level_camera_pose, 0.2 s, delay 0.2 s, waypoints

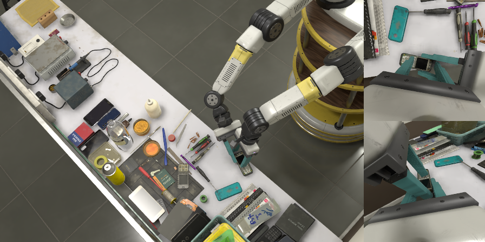R -4 1588 604, 34 51 -79, -92 -1 -40, 42. L -6 1578 601, -25 96 -14, -38 3 92, 64. Camera 1606, -14 89 44, 99 15 0
R499897401534551421408499460042 L499894400475596486462503592064

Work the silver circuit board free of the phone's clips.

R499900401534551421408500461032 L498896401475596487462503592064
